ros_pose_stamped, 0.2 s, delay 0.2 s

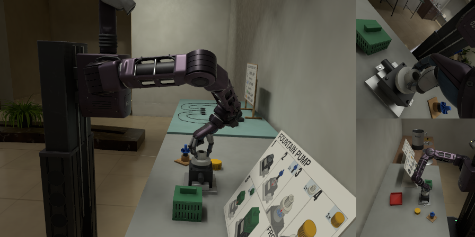R 400 -67 120, 0 1 -100, -99 -16 0, 30, tips 13 19 105, 21 61 106, 6 61 105, -9 36 47, -18 35 43. Base. Camera 328 -1035 473, -2 97 -23, 100 2 3
pose: {position: {x: 0.3999, y: -0.0666, z: 0.1198}, orientation: {x: -0.763, y: 0.647, z: 0.002, w: 0.002}}
gripper: {position: 0.0298}
thumb: {thumb_x: 0.0127, thumb_y: 0.0189, thumb_z: 0.1045}
index: {index_x: 0.0206, index_y: 0.0613, index_z: 0.1057}
middle: {middle_x: 0.0057, middle_y: 0.0614, middle_z: 0.1053}
ring: {ring_x: -0.0089, ring_y: 0.0357, ring_z: 0.0470}
little: {little_x: -0.0182, little_y: 0.0348, little_z: 0.0431}
base: {forward: 0.0000, left: 0.0000, turn_left: 0.000}

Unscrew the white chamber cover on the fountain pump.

pose: {position: {x: 0.3975, y: -0.0662, z: 0.1208}, orientation: {x: -0.760, y: 0.650, z: 0.002, w: 0.002}}
gripper: {position: 0.0367}
thumb: {thumb_x: 0.0130, thumb_y: 0.0145, thumb_z: 0.1050}
index: {index_x: 0.0206, index_y: 0.0655, index_z: 0.1058}
middle: {middle_x: 0.0058, middle_y: 0.0655, middle_z: 0.1056}
ring: {ring_x: -0.0090, ring_y: 0.0359, ring_z: 0.0466}
little: {little_x: -0.0177, little_y: 0.0340, little_z: 0.0438}
